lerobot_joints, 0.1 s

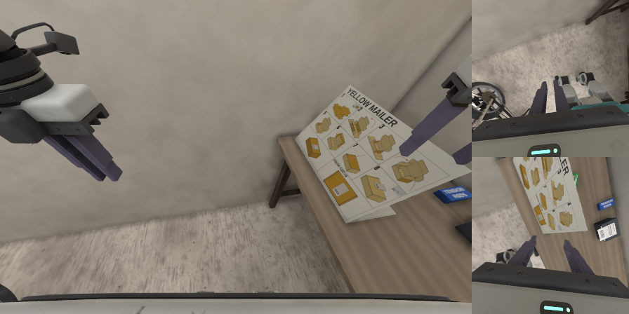R joints 123 75 -92 117 104 -115 63, 354 -381 1101, 7 -14 -99, -34 -93 10, 71. L joints 137 62 -113 126 119 -94 60, 328 254 1068, 0 0 -100, 0 -100 0, 17. Torso joints 357. Base. Head 0 49. Camera 148 0 1323, 66 0 -75, 0 -100 0
{"right_j1.pos": 122.8, "right_j2.pos": 74.6, "right_j3.pos": -91.5, "right_j4.pos": 117.2, "right_j5.pos": 103.7, "right_j6.pos": -115.1, "right_j7.pos": 63.1, "right_grip.pos": 56, "left_j1.pos": 137.1, "left_j2.pos": 61.6, "left_j3.pos": -112.5, "left_j4.pos": 125.5, "left_j5.pos": 118.8, "left_j6.pos": -94.2, "left_j7.pos": 60.3, "left_grip.pos": 14, "t1.pos": 357.1, "forward.pos": 0.0, "left.pos": 0.0, "turn_left.pos": 0.0, "pan.pos": 0.0, "tilt.pos": 48.9}

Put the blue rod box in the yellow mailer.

{"right_j1.pos": 129.1, "right_j2.pos": 78.4, "right_j3.pos": -99.2, "right_j4.pos": 114.0, "right_j5.pos": 96.4, "right_j6.pos": -115.4, "right_j7.pos": 59.4, "right_grip.pos": 56, "left_j1.pos": 137.2, "left_j2.pos": 61.6, "left_j3.pos": -112.5, "left_j4.pos": 125.5, "left_j5.pos": 118.9, "left_j6.pos": -94.2, "left_j7.pos": 60.3, "left_grip.pos": 14, "t1.pos": 356.7, "forward.pos": -0.2, "left.pos": 0.0, "turn_left.pos": 0.0, "pan.pos": 0.0, "tilt.pos": 48.9}
